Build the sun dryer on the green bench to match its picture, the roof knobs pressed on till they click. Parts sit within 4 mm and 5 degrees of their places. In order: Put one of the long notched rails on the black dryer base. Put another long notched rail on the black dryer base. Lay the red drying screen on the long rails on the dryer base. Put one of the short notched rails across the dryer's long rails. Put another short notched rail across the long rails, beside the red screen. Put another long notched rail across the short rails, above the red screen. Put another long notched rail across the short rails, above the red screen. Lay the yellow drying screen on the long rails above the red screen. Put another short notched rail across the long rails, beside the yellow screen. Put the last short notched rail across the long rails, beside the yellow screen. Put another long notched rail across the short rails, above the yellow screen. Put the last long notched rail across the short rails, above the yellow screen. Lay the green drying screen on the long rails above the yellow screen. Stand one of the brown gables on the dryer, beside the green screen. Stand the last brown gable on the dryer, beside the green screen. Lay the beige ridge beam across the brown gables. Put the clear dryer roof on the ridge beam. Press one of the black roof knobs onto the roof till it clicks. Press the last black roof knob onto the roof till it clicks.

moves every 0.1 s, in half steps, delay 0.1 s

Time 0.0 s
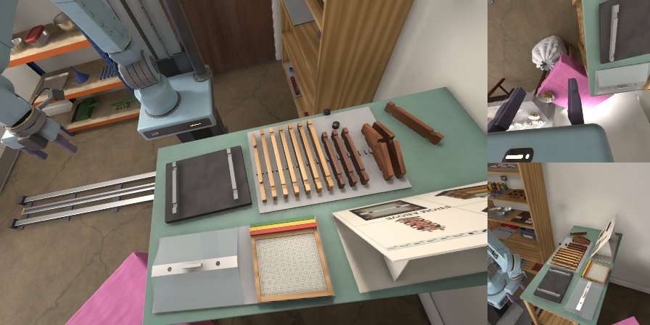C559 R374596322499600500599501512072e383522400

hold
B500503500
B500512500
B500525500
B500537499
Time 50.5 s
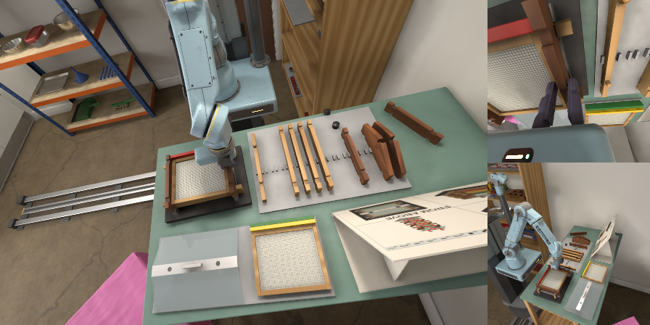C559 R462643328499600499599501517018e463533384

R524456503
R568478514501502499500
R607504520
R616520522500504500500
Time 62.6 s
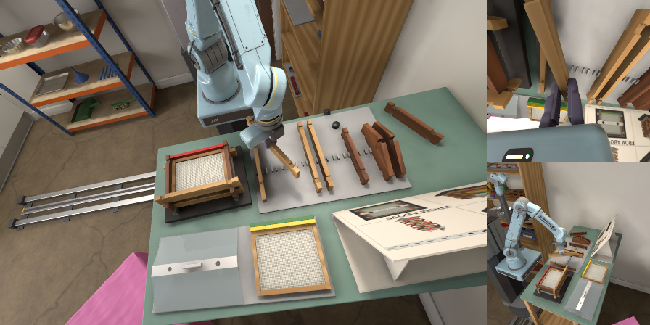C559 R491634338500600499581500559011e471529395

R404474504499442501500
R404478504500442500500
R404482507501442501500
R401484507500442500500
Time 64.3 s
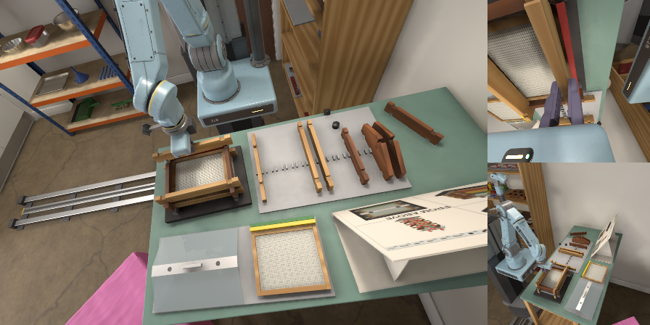C559 R434633341500600500483500598011e443524399

R500520497
R499524499
R500520500
R500518500e508506486
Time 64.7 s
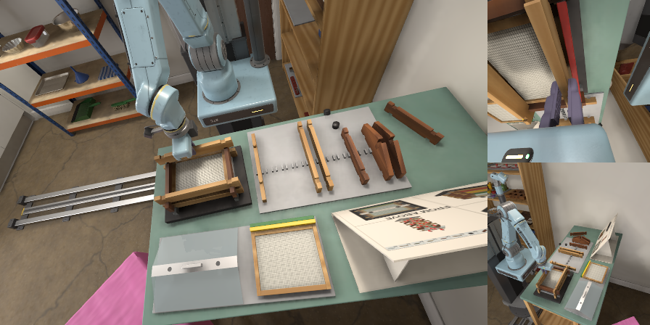C559 R434636341501600500483501598011e442525396

R500514500
hold
hold
hold
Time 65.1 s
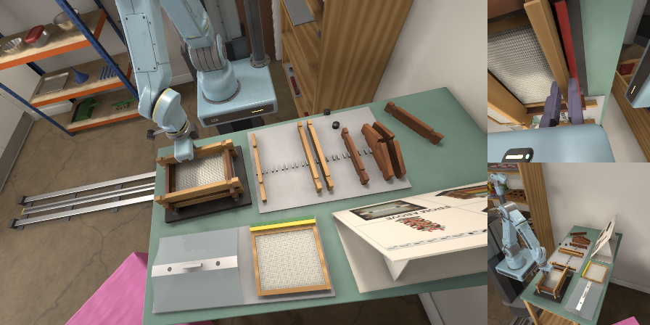C559 R434638341501600499483501598011e443526394

R501502499
hold
hold
R500502500500500500510
R500502500500500500507
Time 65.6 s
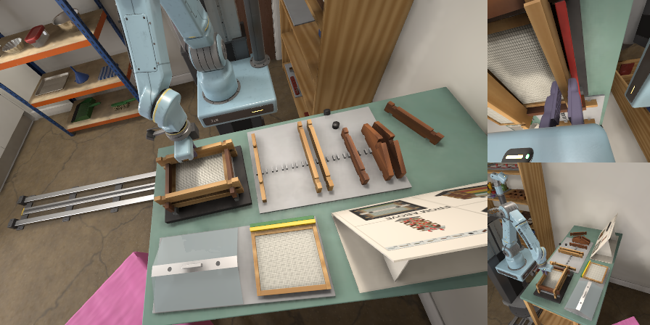C559 R434638341501600500483501599011e444526394

hold
hold
R501498501
R500494503
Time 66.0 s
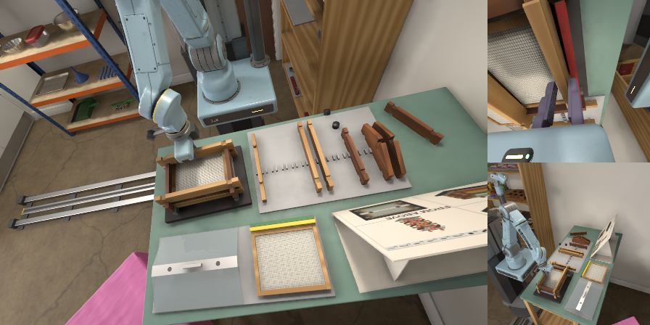C559 R434638341501600500483500599018e444526394

R500480503
R500460503
R518454487
R549462456
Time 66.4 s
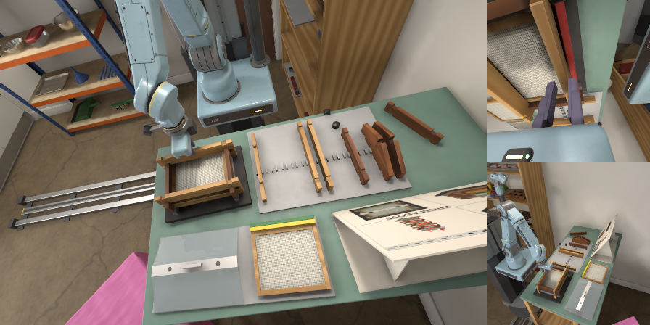C559 R434632341500600499483501599018e444525398

R575478431
R585492423500502500500
R586500422500504500500
R589506419500504500500
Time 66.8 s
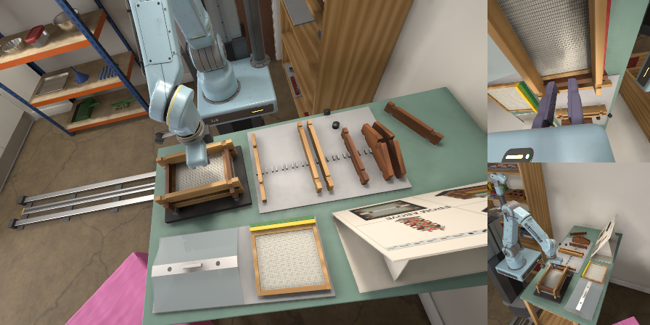C559 R451628326500600499484501599018e448527393

R589510419500504500500
R586514422500504500500
R586518422500506500500
R588522423499506499500
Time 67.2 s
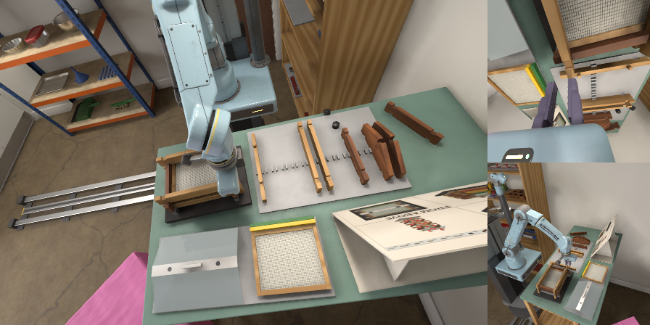C559 R470631309500600500487500599018e457535379

R586530422499504499500
R582538423500504500500
R571548435
R555558450e543564453
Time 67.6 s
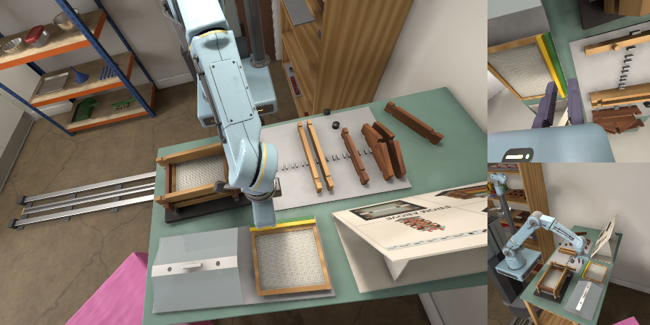C559 R489638292500600500490500600018e468548365

R531554469e530548468
R514544485
R501528496
R500514500
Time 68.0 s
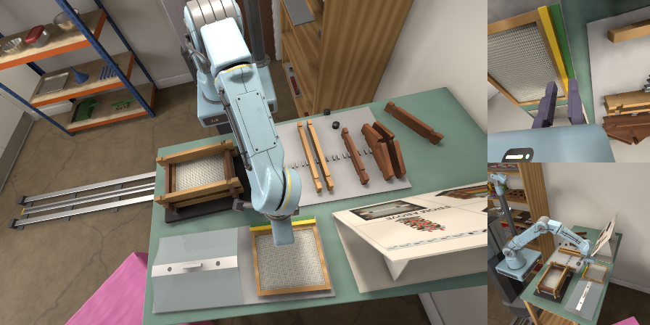C559 R495648287500600500491500600018e475559357

R500506500
hold
hold
R500518500
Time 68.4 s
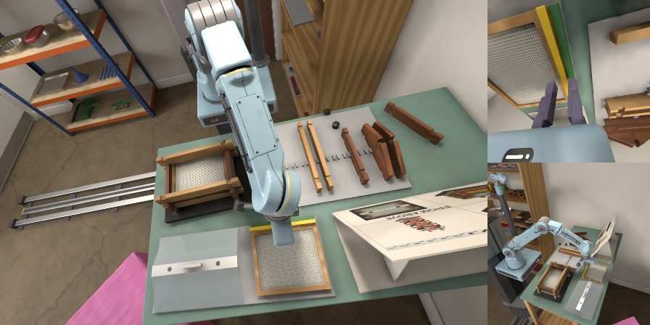C559 R495650287500600500490500600018e475560356

R500534500499500499500
R501528496
R500512494500502500482
R500504494
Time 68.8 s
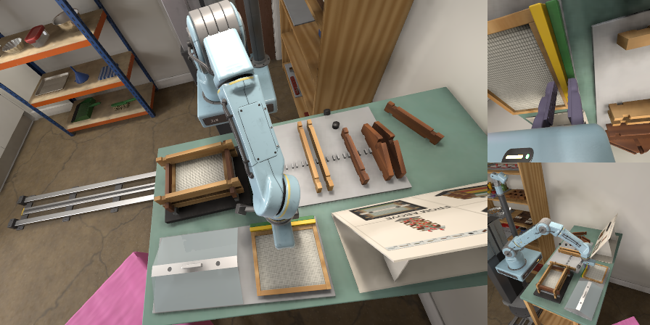C559 R495655286501600499491501600018e475562355

R500502497
hold
hold
hold
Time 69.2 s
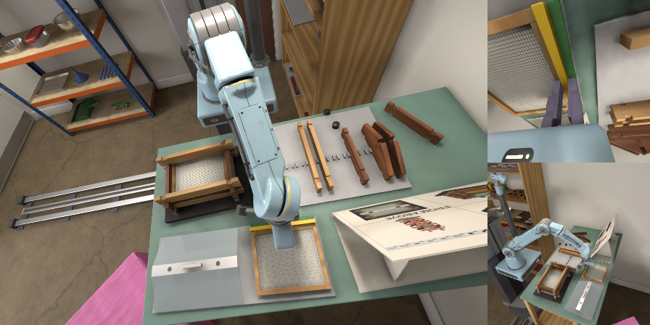C559 R495655286501600499491501600009e475563354

R500496500
R500482500
R497460503
R485430513
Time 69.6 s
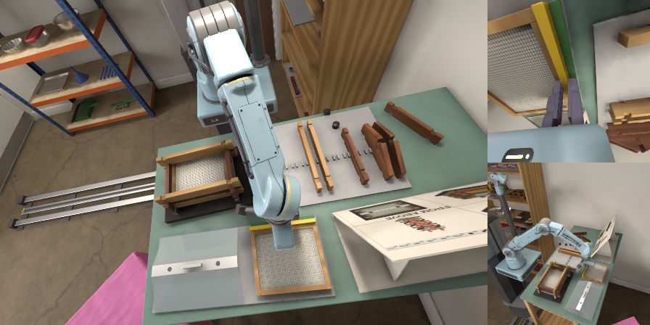C559 R495652286501600499491501600009e475562355

R470410529500498500500
R448406550
R430422566500496500500
R420442578
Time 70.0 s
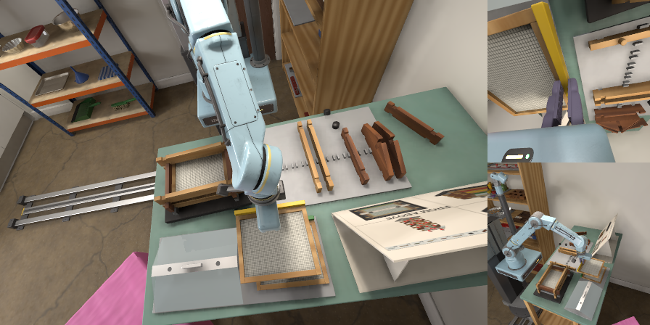C559 R487634294501600499490501600009e469549364

R414456584501496501500
R410468586501496501500
R410476586501496501500
R407482589501494501500
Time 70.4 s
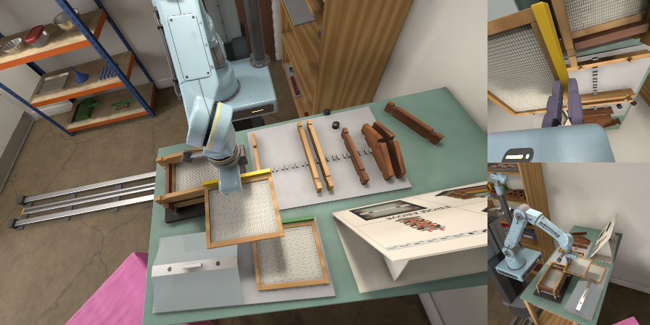C559 R468625312501600499487501599009e458534380

R406488590
R406494590500496500500
R409498587500496500500
R417504578
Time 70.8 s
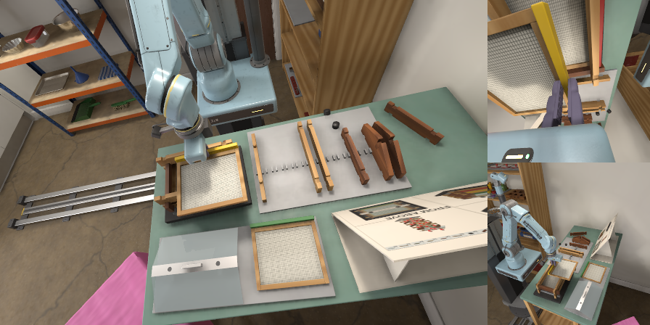C559 R447623331501600499483501599009e448525397

R430510566
R454516544
R477520522
R492518506
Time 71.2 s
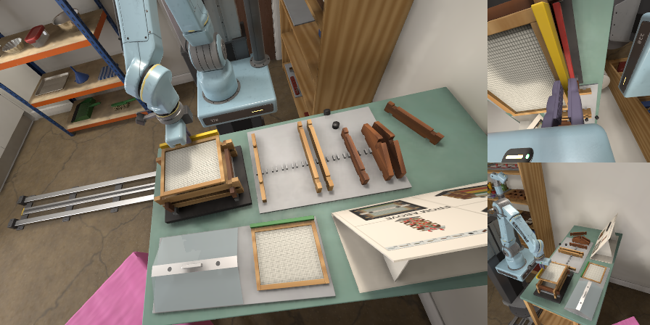C559 R434625344501600499483501599009e443522406

hold
R500502500
hold
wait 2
R501504499
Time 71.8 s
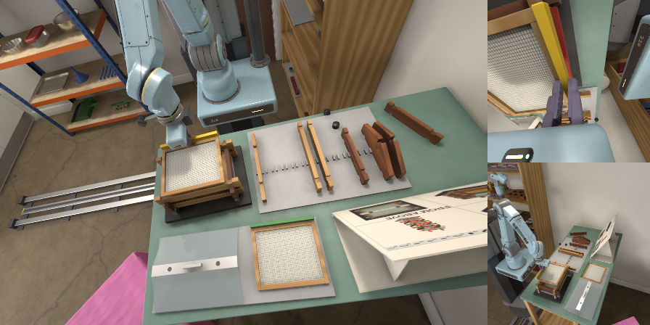C559 R434627344500600499483501599009e443522405

R501508496
R503512497
R500514500
R500514500
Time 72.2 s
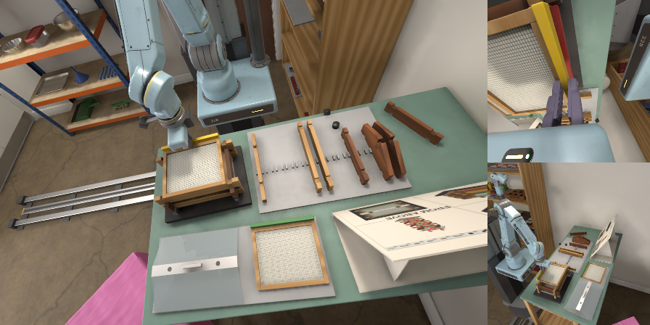C559 R434629344500600499483501599009e443523404

R500512500
hold
R500502500
hold
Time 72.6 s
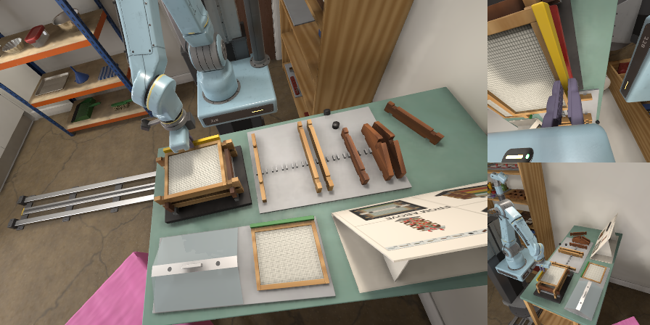C559 R434631344500600499483501599009e443523402

hold
R500502500501500501510
hold
hold
hold
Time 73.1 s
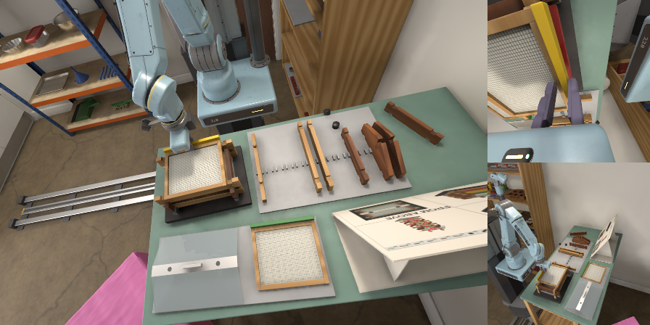C559 R434631344500600500483500599019e443523402

R499496501
R499494504
R507484504500502500500
R524470500
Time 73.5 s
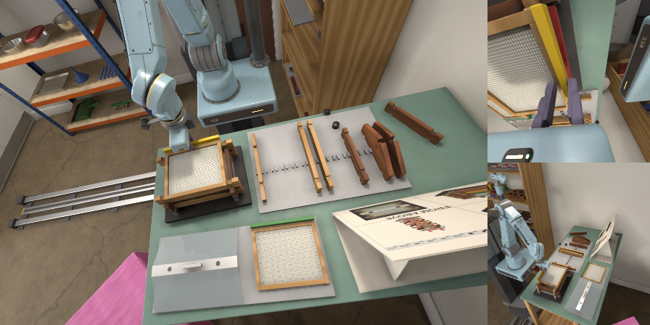C559 R434630344500600500483500599019e443523402

R556468495500514500500
R593480491500534500500
R618494487500546500500
R627504487500552500500e545508484
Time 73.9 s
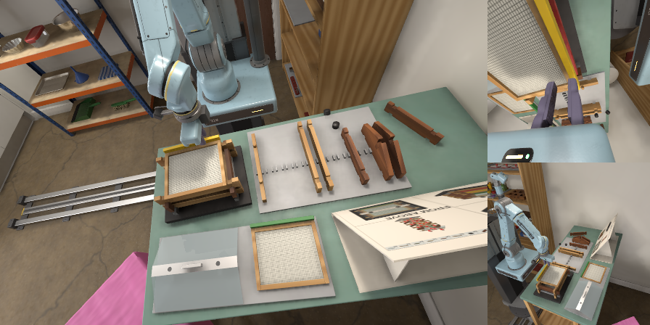C559 R449625343500600500500500600019e446522406

R631510488500556500500e553512475
R630514486500556500500
R627516487500558500500
R627518487500556500500
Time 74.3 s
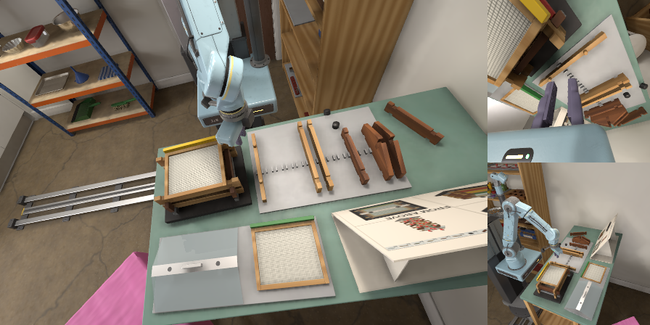C559 R477627340500600499541501591019e457524402

R627520487499556499500
R627522487499556499500
R627524487501556499500
R627526487501558499500
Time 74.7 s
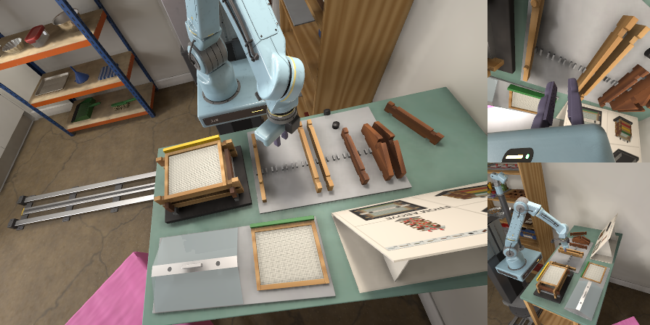C559 R506632337500600499575501566019e472530395

R624528487499556499500e593548485
R625532485499556499500
R618536487500552500500
R599536488500542500500
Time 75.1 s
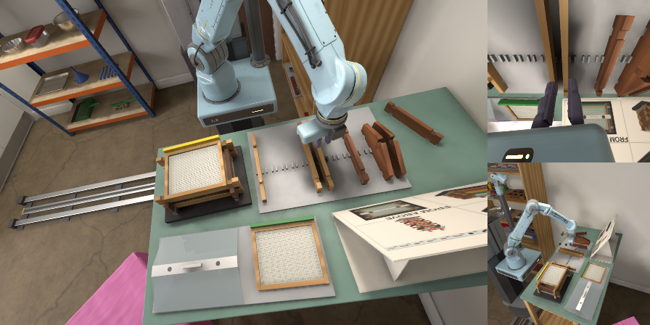C559 R533638334500600499596501530019e492540392

R576534491499528499500
R548532495
R520522496
R506512500501500499500
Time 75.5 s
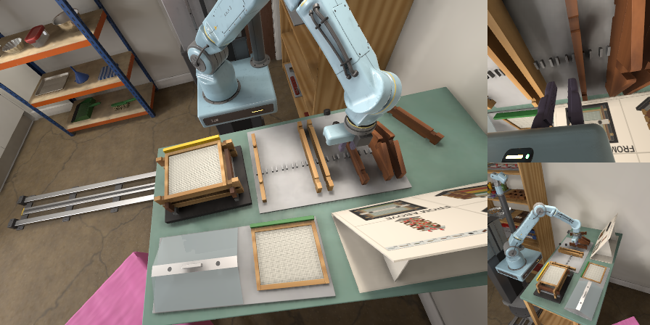C559 R547645333499600498599501513019e505551390

R500506500
R499502499
hold
hold
hold
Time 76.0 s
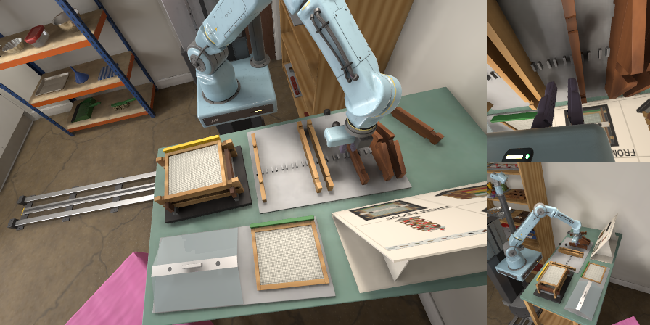C559 R548647333500600499599500513019e506552389

R520510502
R540520504499500501500
R537522504
R518516501
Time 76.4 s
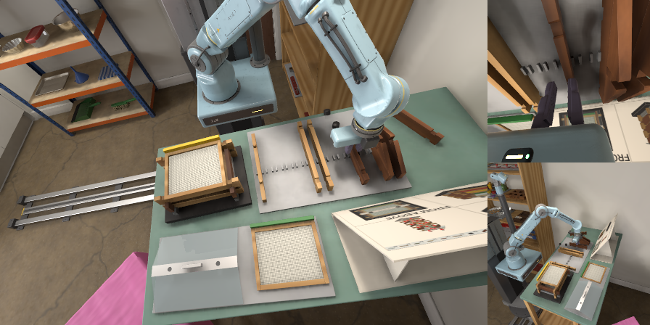C559 R553649334499600498599501513019e508555389

R506516500
R501520501
R497518500
R494512497499502499481
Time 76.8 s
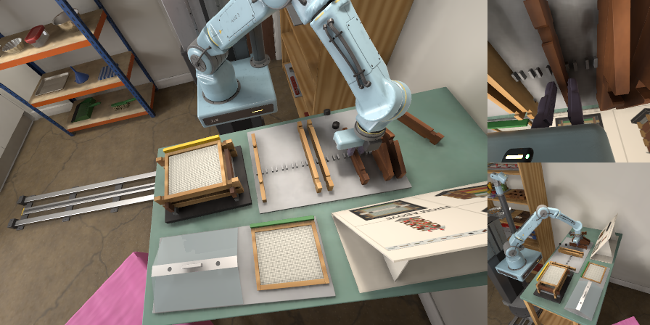C559 R554653334499600498599501513019e511558388

R496508499
R497502500500500500500
hold
hold
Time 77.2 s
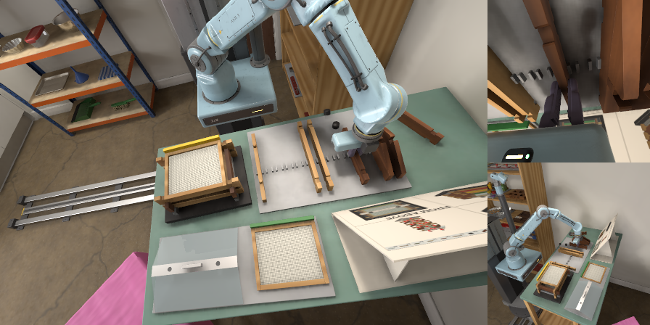C559 R554654334500600498599501512011e511558388

hold
R500498500
R500482500
R494462500
R466442498
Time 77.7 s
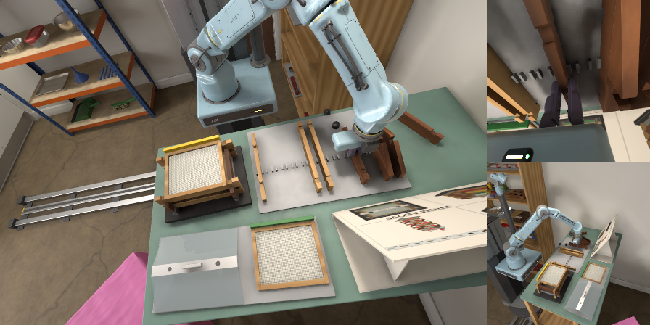C559 R554653334500600498599501512011e510557388

R433428496
R408430491
R392440490
R382452489500498500500
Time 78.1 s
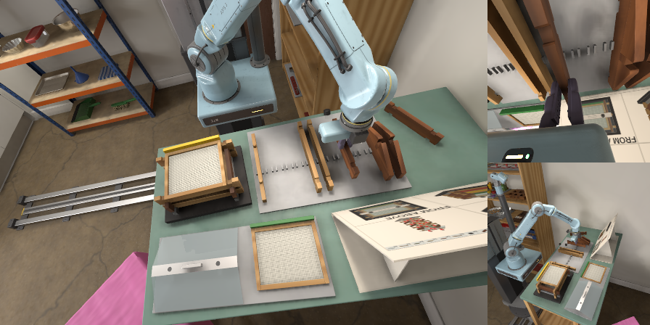C559 R541639332500600498599500512011e500546391

R381456488
R379460489501498501500
R379464489
R376468489e440468515
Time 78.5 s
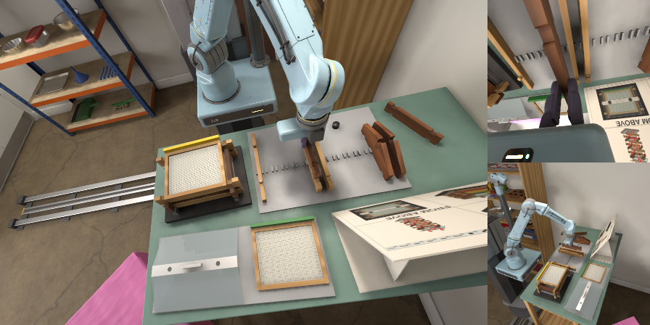C559 R515629330500600498599500514011e483535393

R375468488500498500500e441472516
R376472489
R376474489500498500500
R376476489
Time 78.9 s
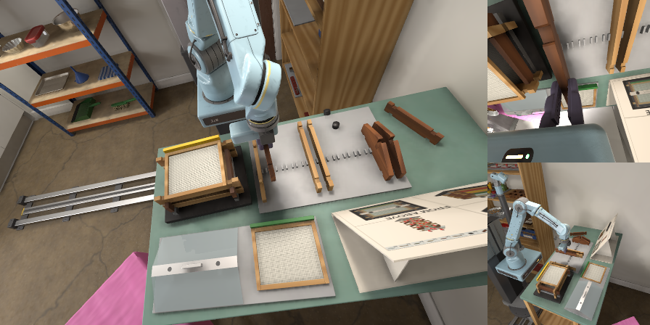C559 R488622327500600498599500515011e470529396

R375478488501498501500
R375482488501498501500
R376484486
R375488488
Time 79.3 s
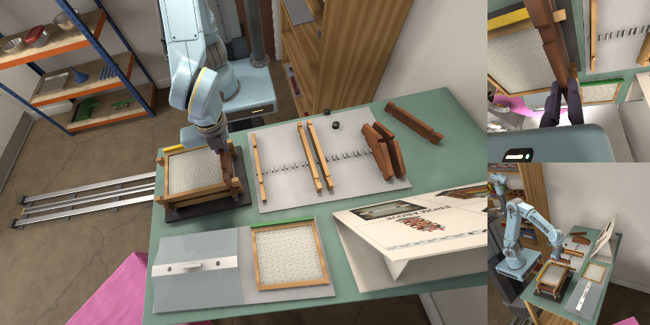C559 R461618325500600499599500516011e459526396

R376492489499498501500
R375498488
R378506488
R393520489500500500500
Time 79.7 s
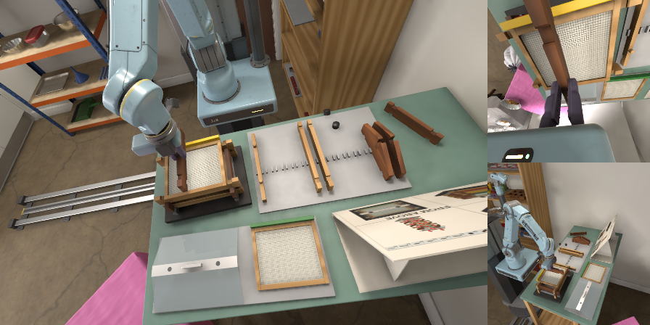C559 R433616322499600499598501517011e450527393

R415532492
R450536495
R480532498e499512477
R499520499
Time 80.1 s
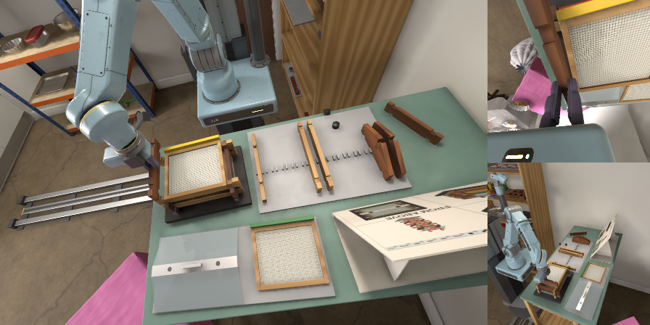C559 R414622320500600499598500517011e444530385

R503510500
hold
hold
R500500500
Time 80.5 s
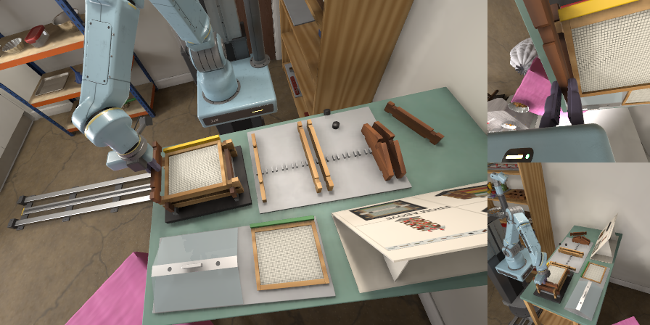C559 R414625320499600499598501517011e445531384

hold
R500498500
R500490500
R500484500501500499500
R500488500506502497500
R500496500510504498500
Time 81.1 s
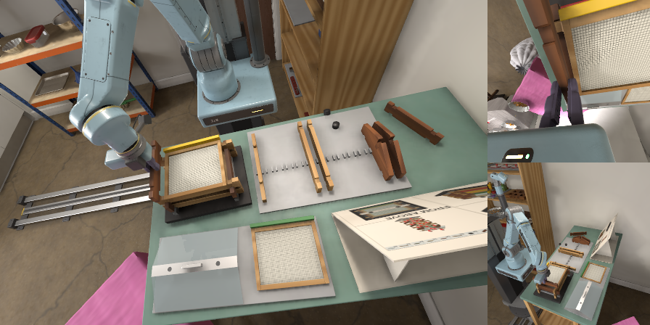C559 R414623320500600499598500517011e445531384

R500506500
R500512500
R500512500
R500508500
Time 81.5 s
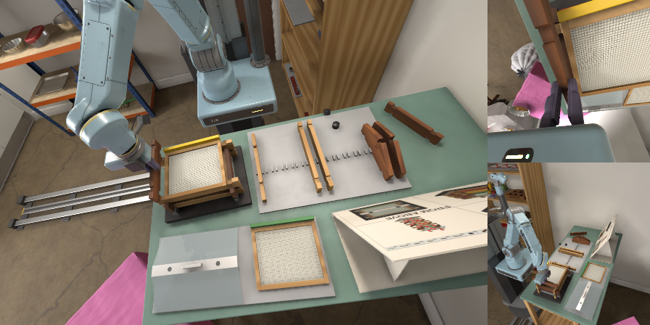C559 R414624320501600504599499515011e445532382

R500504500
hold
hold
hold
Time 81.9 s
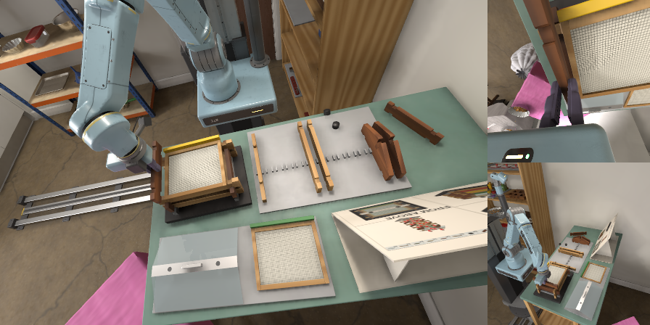C559 R414625320501600504599499516011e444532382

R503506500
R504512501
R504514501
R501512499
R500516500
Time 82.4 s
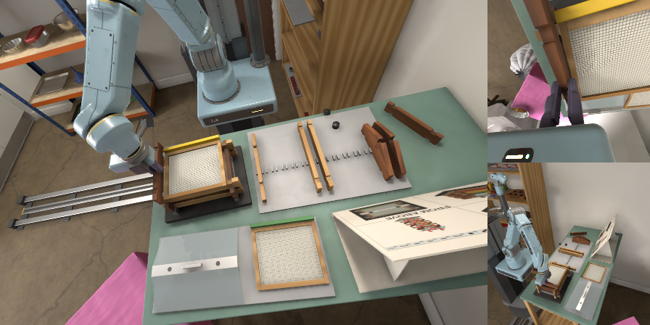C559 R415627320500600504599499516011e445533381

R499522501
R500520500
R500518500
hold
